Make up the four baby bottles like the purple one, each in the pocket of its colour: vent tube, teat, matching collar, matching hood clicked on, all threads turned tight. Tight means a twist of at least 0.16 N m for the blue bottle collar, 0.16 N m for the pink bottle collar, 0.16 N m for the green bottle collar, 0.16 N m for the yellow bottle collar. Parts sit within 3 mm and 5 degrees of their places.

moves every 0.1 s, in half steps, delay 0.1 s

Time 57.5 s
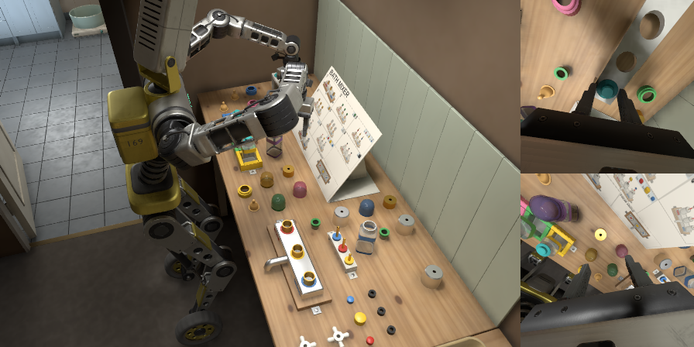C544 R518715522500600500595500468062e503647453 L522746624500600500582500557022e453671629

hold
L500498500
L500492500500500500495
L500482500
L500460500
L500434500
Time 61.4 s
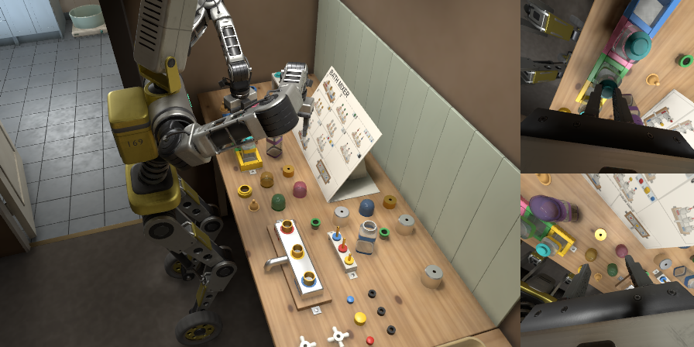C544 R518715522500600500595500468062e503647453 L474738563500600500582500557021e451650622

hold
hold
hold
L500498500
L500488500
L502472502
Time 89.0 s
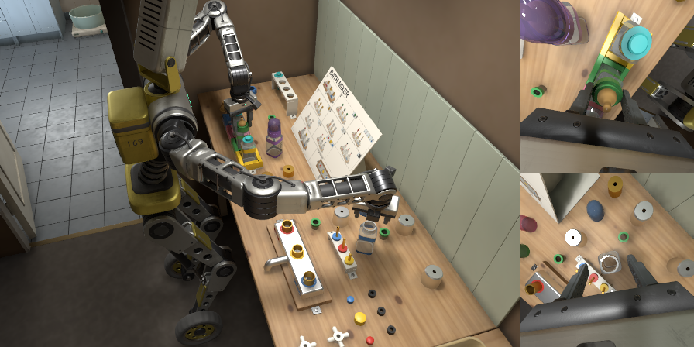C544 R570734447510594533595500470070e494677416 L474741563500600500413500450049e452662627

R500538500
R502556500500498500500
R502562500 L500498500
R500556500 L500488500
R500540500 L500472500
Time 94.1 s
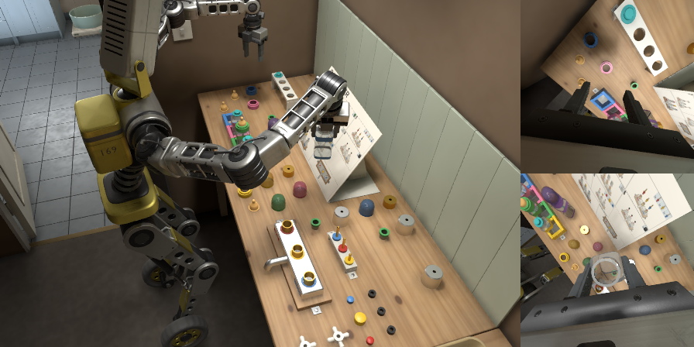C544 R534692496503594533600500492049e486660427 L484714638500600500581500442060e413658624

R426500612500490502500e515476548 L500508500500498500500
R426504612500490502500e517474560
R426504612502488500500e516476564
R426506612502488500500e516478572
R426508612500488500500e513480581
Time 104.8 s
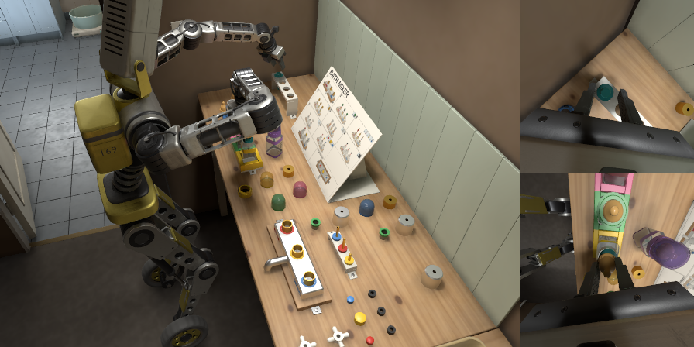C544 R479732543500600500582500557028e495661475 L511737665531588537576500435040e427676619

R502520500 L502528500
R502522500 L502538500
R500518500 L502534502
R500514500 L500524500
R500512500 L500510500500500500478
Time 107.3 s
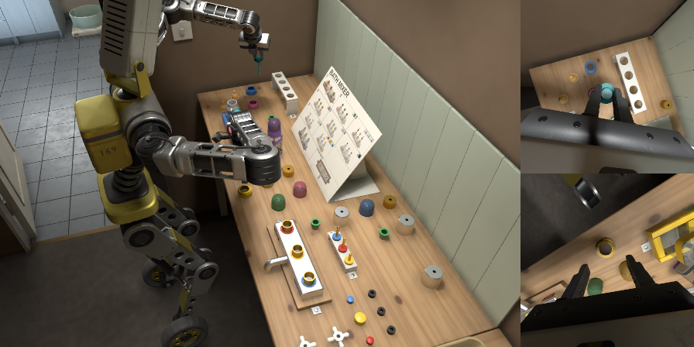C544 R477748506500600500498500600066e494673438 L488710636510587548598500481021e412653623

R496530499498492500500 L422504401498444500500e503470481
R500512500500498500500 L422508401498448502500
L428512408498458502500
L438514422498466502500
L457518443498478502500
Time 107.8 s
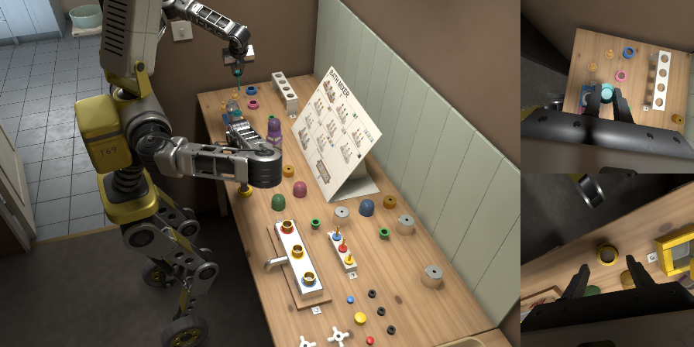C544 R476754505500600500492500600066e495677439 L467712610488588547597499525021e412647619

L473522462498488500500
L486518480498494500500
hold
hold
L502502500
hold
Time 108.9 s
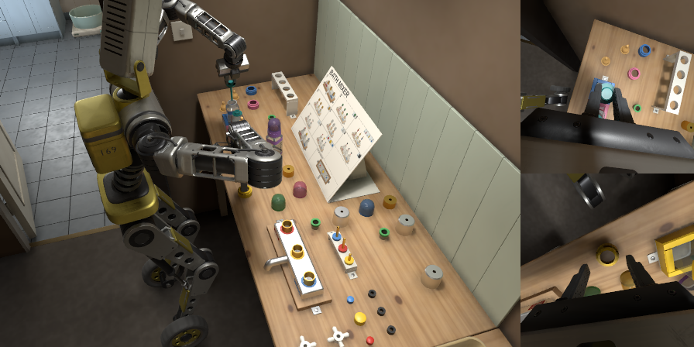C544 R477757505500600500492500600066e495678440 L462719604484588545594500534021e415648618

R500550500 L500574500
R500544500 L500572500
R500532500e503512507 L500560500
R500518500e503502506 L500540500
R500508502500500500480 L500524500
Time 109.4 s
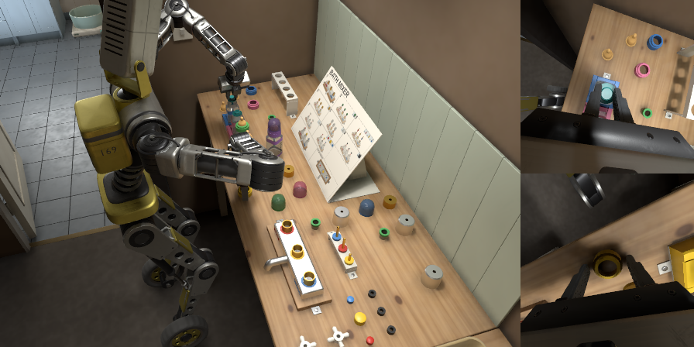C544 R477767505500600500492500600066e496683442 L462736604484588545594500533021e420656619

L500512500
L500506500500500500513
R500500500500500500494
hold
hold
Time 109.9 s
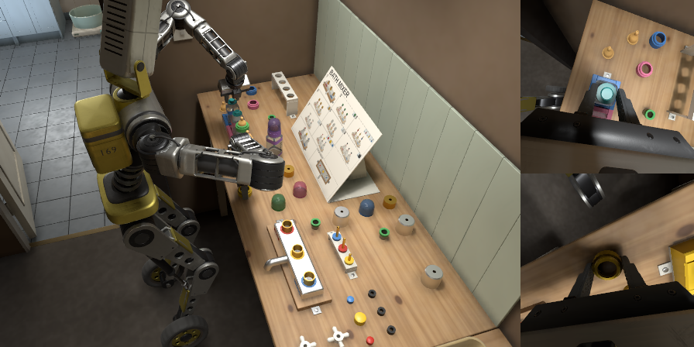C544 R477767505500600500492500600049e496683443 L462737604484588545594500533034e421657619

hold
R500494500 L500488500
R500482500 L500474500
R500458500 L500450508500494500500
R500434500500494500500 L499432525500484498500
R501406506500470502500 L497432560495464497500
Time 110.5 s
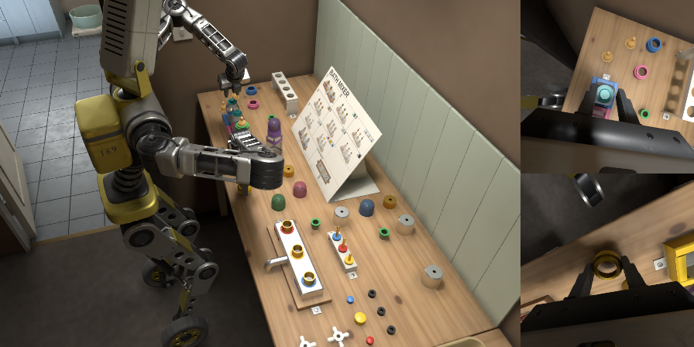C544 R477761505500600500492500600049e496681441 L462729605483588544593500537034e418654619

R500388512500444500500 L494444595493446497512
R501386526500424500500 L492470618493434497500
R504394540498414500500e497442529 L493496622495428495500
R505410556498410500500e503452548 L494528619497424494500
R506426574500408500500e507466568 L493554611497424493500
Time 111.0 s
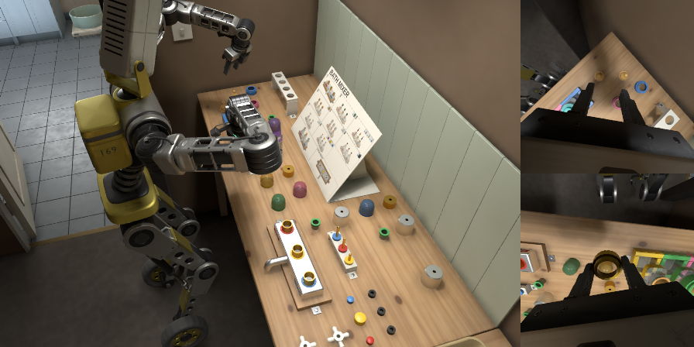C544 R477732512501600500436500577049e494666442 L461721632467591524559500581046e409656625

R507448592500408500500e509482590 L495582591499426492500
R506468605500412500500e507492600 L497602568500430492500e519576513
R505492601500426500500 L500604543501444494500e518576507
R506508586500442500500 L499592525501458494500e515558503
R505518556502464500500 L501566508501476496500
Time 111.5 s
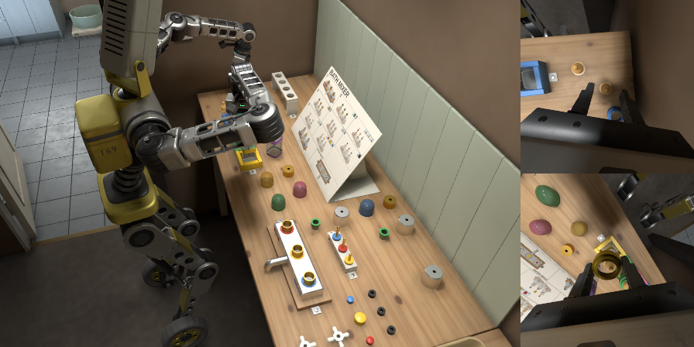C544 R479723539500600499400500506049e496662469 L459746652465594499498500600046e413675629

R504522530502482500500 L502544502502488498500
R502518512502492500500 L502522500
L500510500
hold
L500500498500500500500
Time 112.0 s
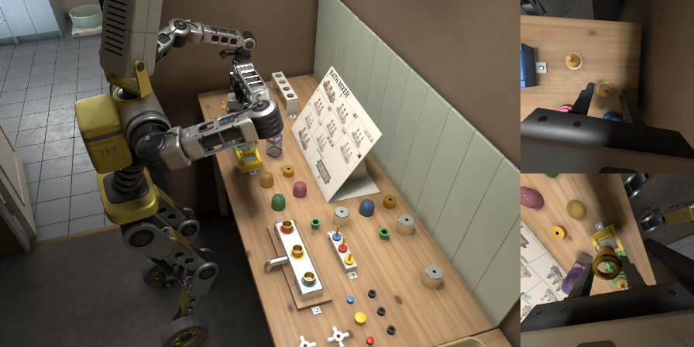C544 R479726543500600500400500497049e496665473 L459752652466594497492500600046e414679628

hold
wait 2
R502520500 L502514500
R502540502 L502530500
R500552502 L502544500
R500552500 L500550500
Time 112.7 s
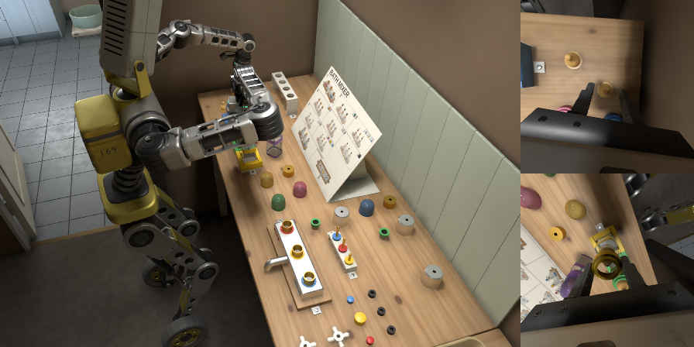C544 R480732543500600500400500497049e497668474 L460757652466594497492500600046e416682628

R500542500 L500544500
R500526500500508500500 L500532500
R500512500500548500500 L500518500
R500506500500592500500e498492502 L500508500500500500480
R500506500500614502500
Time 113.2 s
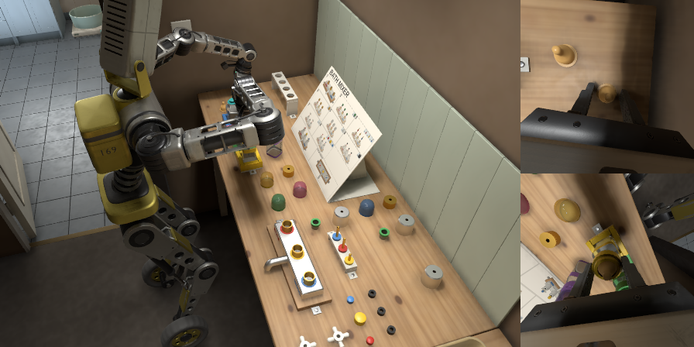C544 R480739543501600500402500521049e497671475 L459765652466594497492500600046e417687627

R500506500500620502500 L500502500
R500506498500620500500 L500502500500500500496
R500506500500620502500e497490505 L500500500
R500506500500620502500 L500494500
R500506498500620500500 L500484500
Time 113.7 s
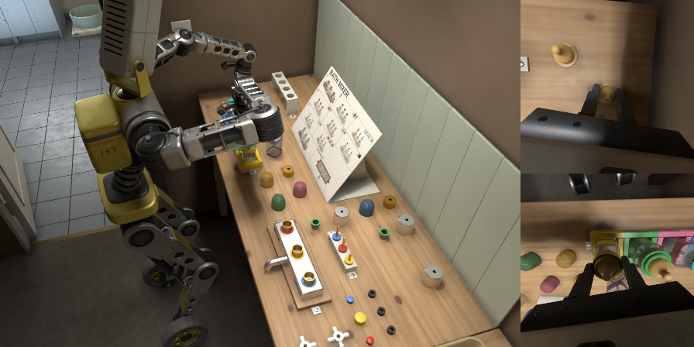C544 R480739543500600500474500597049e496668475 L460765652466594497492500600027e417686627

R500506498500618500500 L500460500
R500504498500618500500e496486503 L502432498
R500504498500620500500 L502404489
R500504498500620500500 L501388475
R500504498500620500500e494484503 L501392451
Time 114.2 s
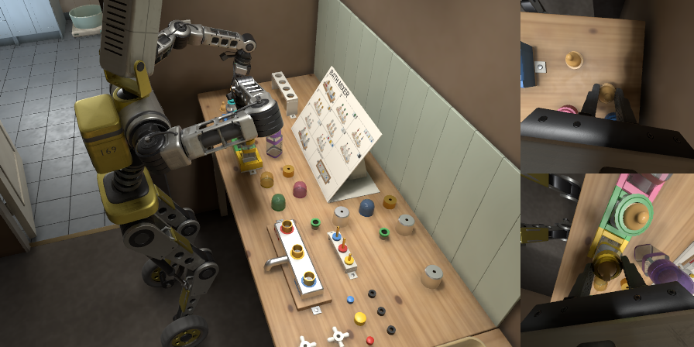C544 R480739543500600500567500575049e496665476 L460751651466594498492500600027e414679629

R500504498500620500500 L503406428
R500504500500620500500 L502426406
R500504500500620498500 L503448389e493464495
R500504500500620498500 L504470381e504470491
R500504500500618500500 L505488379
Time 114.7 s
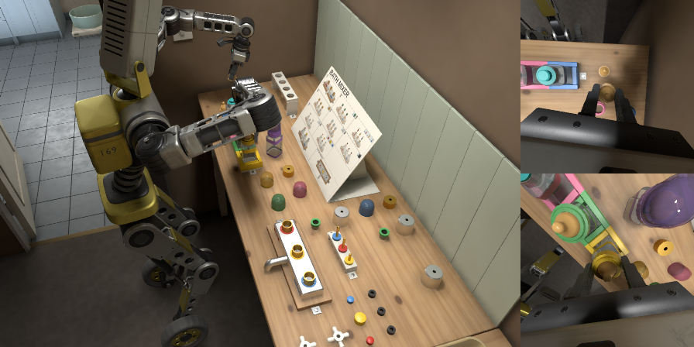C544 R480740543500600500593500463049e494660477 L460727627466594498492499600027e408665629

R500504500500618500500e491478508 L506504391
R500504500500620498500 L503516410
R502504500500620498500 L503522438
R502504500500620500500 L502522465
R502504500498620500500e486476513 L501516484
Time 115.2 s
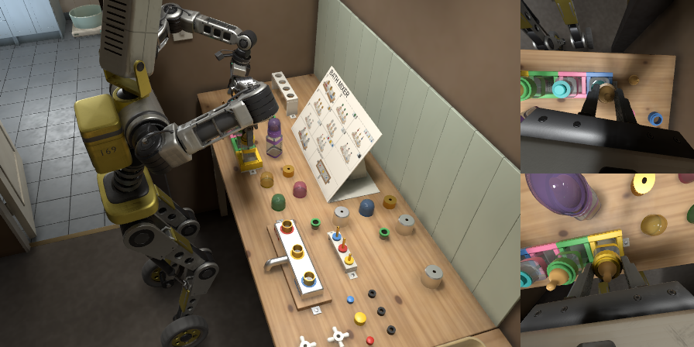C544 R480740543500600501510501400049e491655479 L461729604466594498492499600027e413664627

R500504500498620500500 L501508496
R500504500500620500500
R500504500500612500500
R502504500500570500500
R502504500500526500500
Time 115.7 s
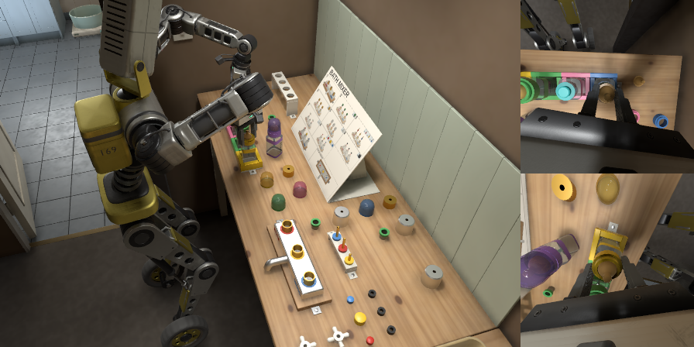C544 R480740543500600500419500441049e488649482 L461731602466594497492500600027e413665627

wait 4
L502500500
hold
L502502500
hold
hold
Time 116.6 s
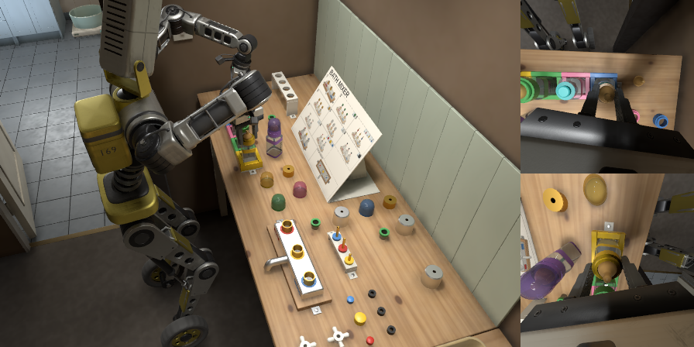C544 R480740543500600500417500445049e488648482 L461731602466594497492500600027e413665627

hold
R502504500500500500510 L500510502
L500518502
R500500500 L500522500
R498498500500494500500 L500518500
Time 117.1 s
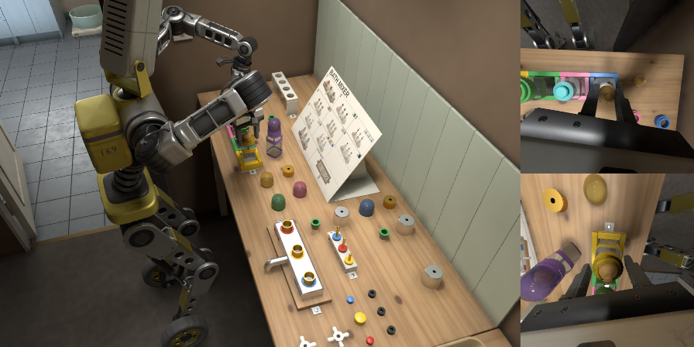C544 R480741543500600500417500445059e488649482 L461734602466594497492500600027e414666627

R500498500500454500500 L500514500
R502500500500412500500 L500512500
R500500500500394500500 L500508500
R500500500500390500500 L500504500500500500515
R500500500498388500500
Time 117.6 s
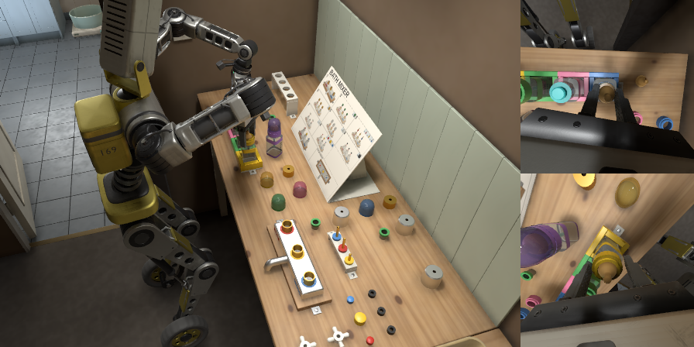C544 R480740543500600500476500403059e491654479 L461736602466594497492500600036e414667627

R500500500500388500500e509516492 L500504500
R500500500500390500500
R500500500500390500500 L500498500
R500500500500388500500 L500488500
R500500500500388500500 L502474502
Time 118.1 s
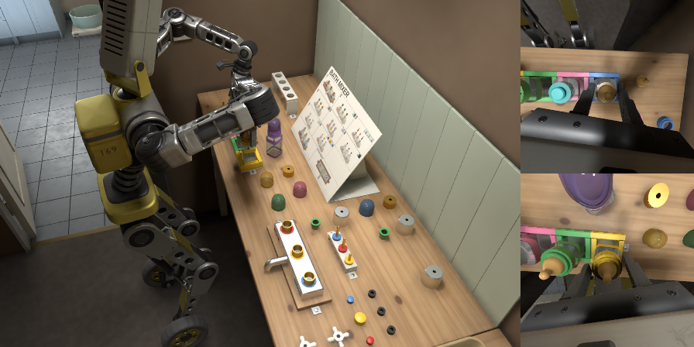C544 R480740543500600500572500430059e493659477 L461736603466594497492500600042e414667627

R500500500500390500500 L513458506500498500500e501480494
R500500500500398500486 L530448517500492498500e508476488
R500500500500434500500 L559456544501468494500e519486484
L581474570502444489524e529502482
L582490590506426487500
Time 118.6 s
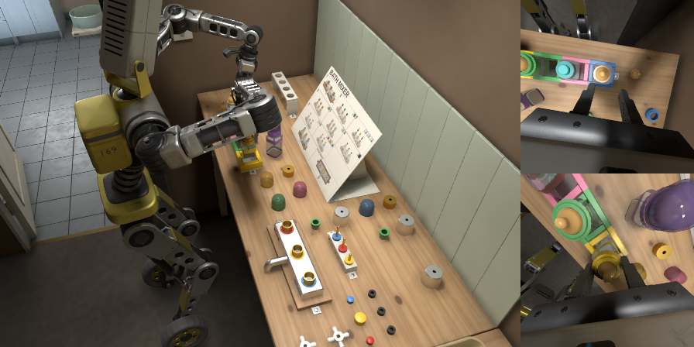C544 R480740543500600500600500493048e495662476 L473725611471595491470500595045e418664623

R500502500500508500500 L570500603510416486500
R500502500500548500496e496488503 L552510610512410486500
R500502500500592500500 L532520614514408487500
R500502500500614500500 L514532615516406489500
R500502500500616500500 L497544613519408492500
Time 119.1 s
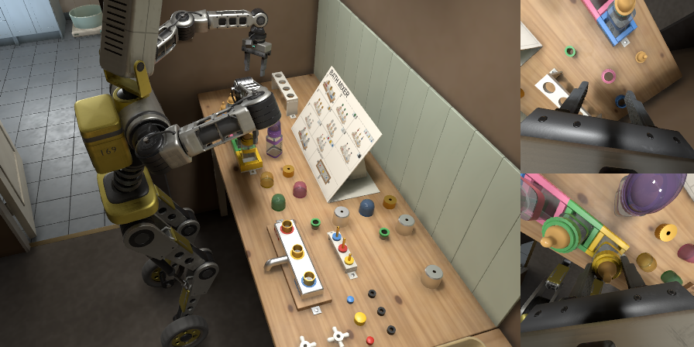C544 R480740543500600500581500441048e494660477 L485728640493599486409500542066e421670623

R500502500500616500500e491480508 L483560605518410497500e486526513
R500502500500616500500 L475576594518414499500e490530512
R500502500500618500500 L476584568514430499500e492532510
R502502500500618500500 L482580542510448500500e493534505
R502502500500616500500 L490562522508468500500
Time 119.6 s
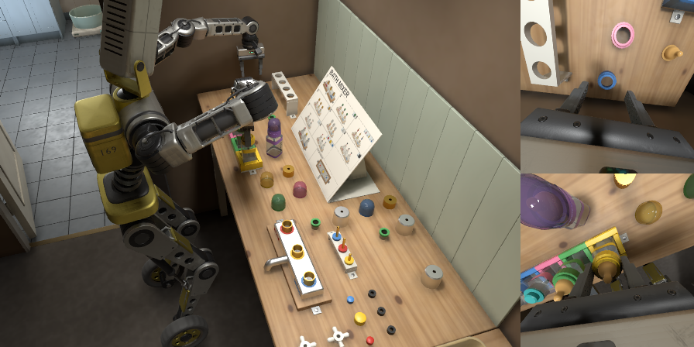C544 R480740543500600500485500401048e491654479 L480748661500600498404500473066e419679625

R502504500500616500500 L496542509504486501500
R502504500500616498500e482470514 L500522502502496502500
R502504500500608498500
R502502500500568498500 L502502500500500500500
R502502500500526498500
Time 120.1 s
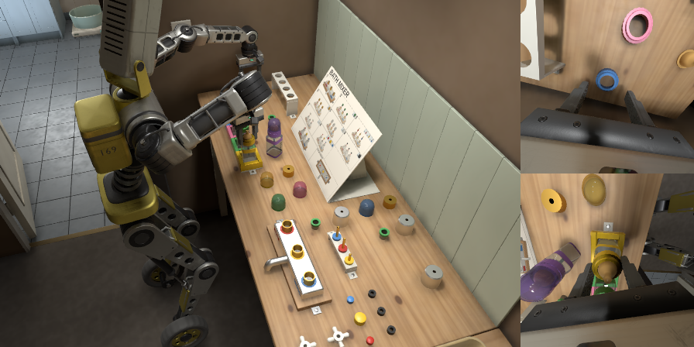C544 R480740543499600500411499454048e487648482 L479754663500600500406500466066e420682625

hold
L500500498
hold
hold
R502502500500498498511
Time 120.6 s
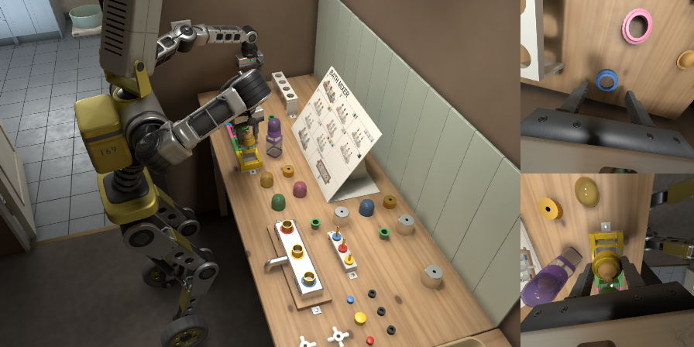C544 R480740543499600500410499456048e487648482 L479754662500600500406500467066e420682625

hold
hold
hold
R500500500500492500500
R500500500500454500500
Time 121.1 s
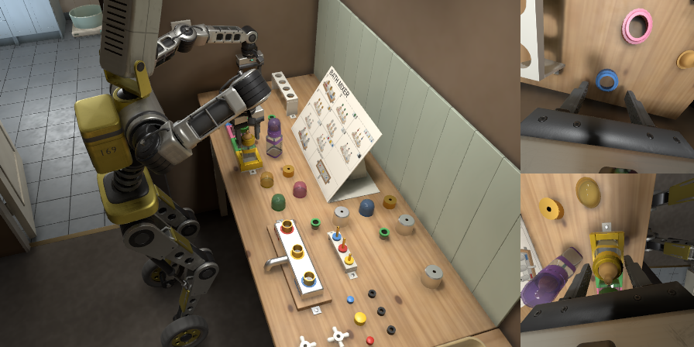C544 R480741543500600500411500453059e487648482 L479754663500600500406500467066e420682625

R500498500500412500500
R498498500500392500500
R500500500500388500500
R500502500500388502500
R500500500500388502500
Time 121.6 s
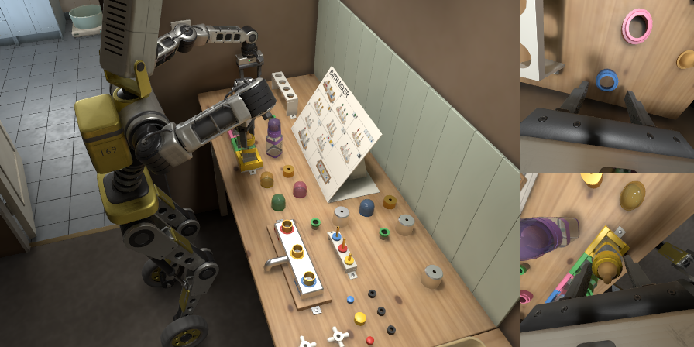C544 R480741543500600500486500401059e491655479 L479754663500600500406500467066e420682625

R500500500500388500500
R500500500500388500500e507516495
R500500500500388500500
R500500500500388500500
R500500500500388500500
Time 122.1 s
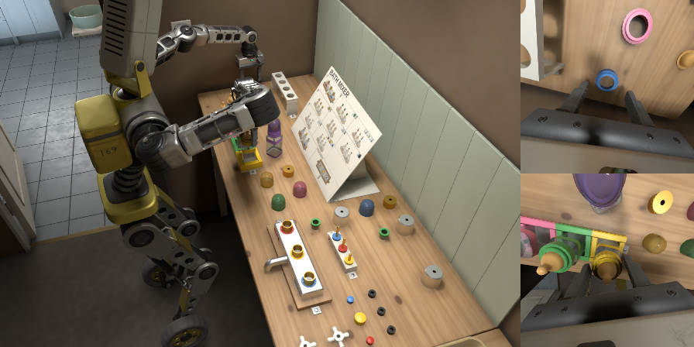C544 R480741543500600500572500430059e493659478 L479754663500600500406500467066e420682625

R500500500500388500500
R500500500500388500500e505512495
R500502500500388502500
R500500500500388502500
R500500500500388500500
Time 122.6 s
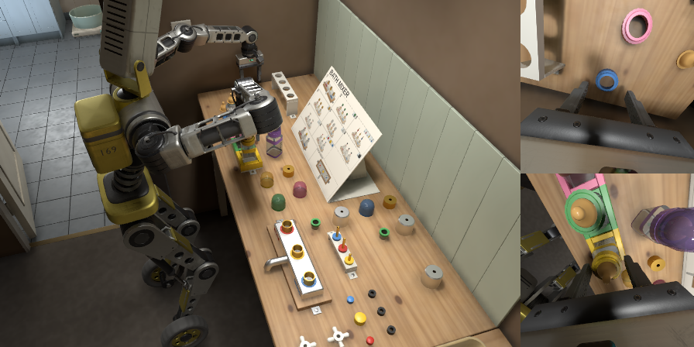C544 R480741543500600500593500537059e495665476 L479754663500600500406500467066e420682625

R500500500500388500500e502506498
R500500500500388500500
R500500500500388500500
R500500500500388500500
R500500500500388500500
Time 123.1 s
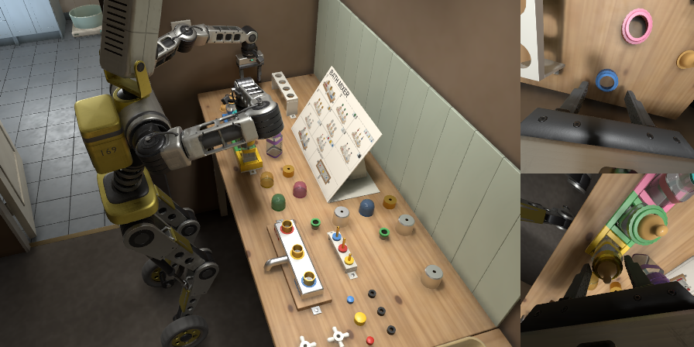C544 R480741543500600500525500597059e496667475 L479754662500600500406500467066e420682625

R500500500500388500500
R500500500500388500500e502504498
R500500500500388500500
R500500500500388500500
R500502500500396500486
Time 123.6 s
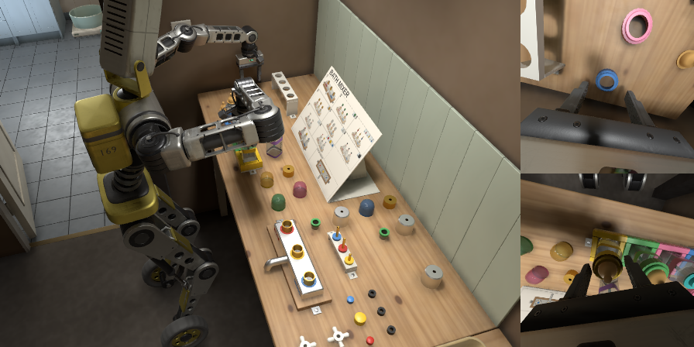C544 R480740543500600500428500570059e497670475 L479754663500600500406500467066e420682625

R500500500498434500500
hold
hold
R500500500500508500500
R500500500500546500495
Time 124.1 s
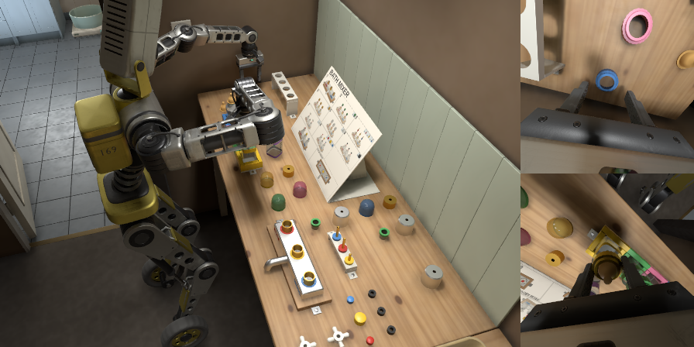C544 R480741543500600500407500537049e497671475 L479754663500600500406500467066e420682625

R500500500500590500500e498488500
R500500500500610500500
R500500500500612498500
R500502500500612498500
R500502500500614500500
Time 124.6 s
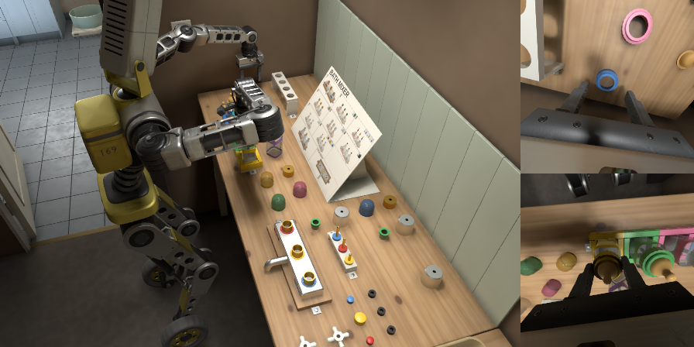C544 R480741543500600500477500597049e496669475 L479754663500600500406500467066e420682625

R502500500500614500500e496486503
R502500500500614500500
R500500500500614500500
R500500500500614498500
R500500500500612498500e495482505
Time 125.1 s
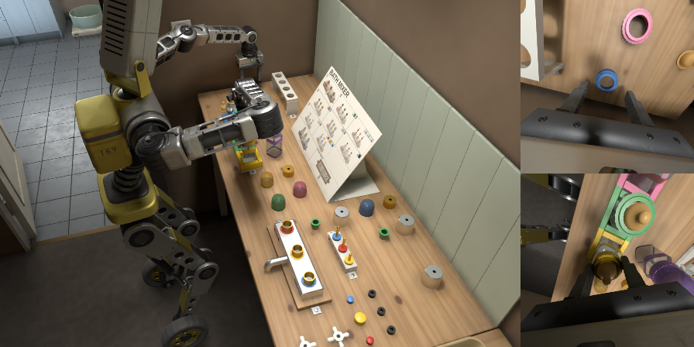C544 R480741543499600500567500575049e496667476 L479754662500600500406500467066e420682625

R502500500500612500500
R502500500500614500500
R500500500500614498500
R500500500500614498500e493480505
R500500500500614498500
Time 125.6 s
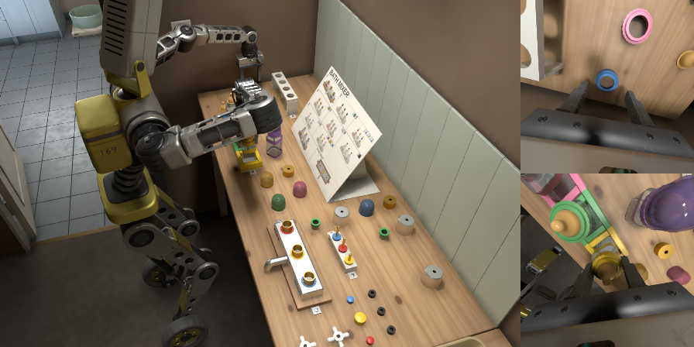C544 R480741543500600500598500479049e495663476 L479754663500600500406500467066e420682625

R502500500500614500500
R502500500500612500500
R500500500500612498500e490476510
R500500500500614498500
R500500500500614500500
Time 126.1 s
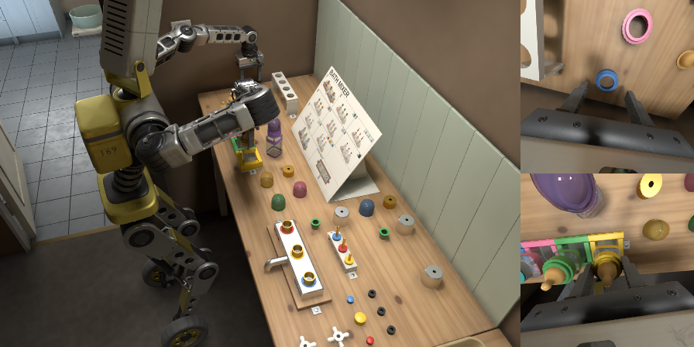C544 R480741543500600500530500405049e493658478 L479754662500600500406500467066e420682625

R500500498500614500500
R500500500500614500500
R500500500500608500500e486474511
R502500500500572500500
hold
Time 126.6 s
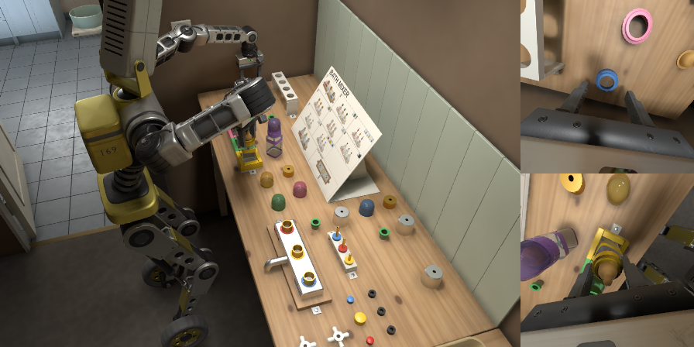C544 R480741543500600500435500424049e490652481 L479754663500600500406500467066e420682625

R500500500500506500500
hold
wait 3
R500500500500516500500
R500500500500528500500
R500500500500524500500
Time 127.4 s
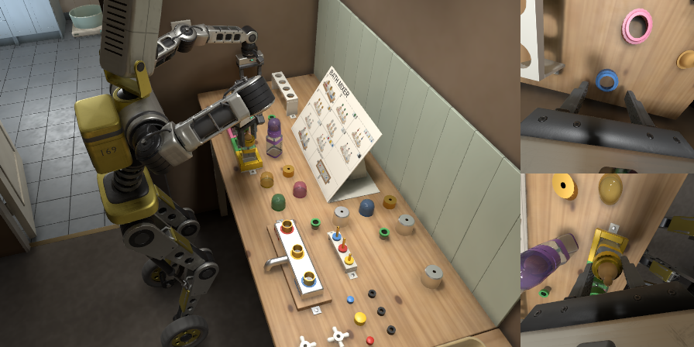C544 R480741543500600500429500429049e489651481 L479754662500600500406500467066e420682625

hold
hold
R500500500500506500500
hold
hold
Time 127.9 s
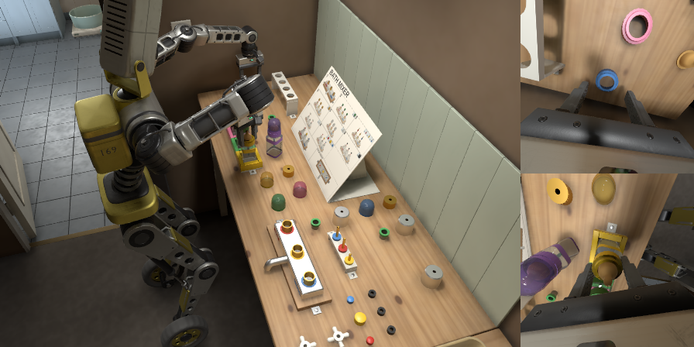C544 R480741543500600500425500434049e489651481 L479754663500600500406500467066e420682625

hold
R500500500500504500511
hold
hold
hold
R500494500
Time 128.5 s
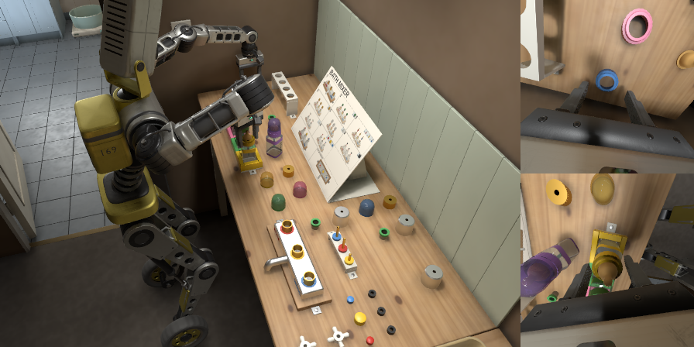C544 R480741543500600500424500435060e489651481 L479754662500600500406500467066e420682625

R500484500
R500466500
R500444500
R511436482
R531444449500504500500
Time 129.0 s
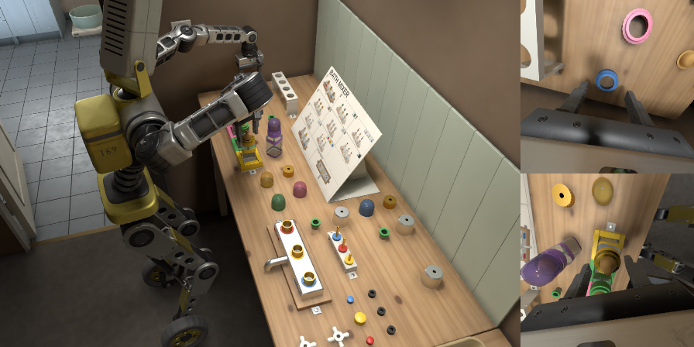C544 R480732543500600500424500435060e488646476 L479754663500600500406500467066e420682625

R546470422500506502504
R554504410500506500500
R551540415498506500500
R542570431498508500500
R529584452500508500500
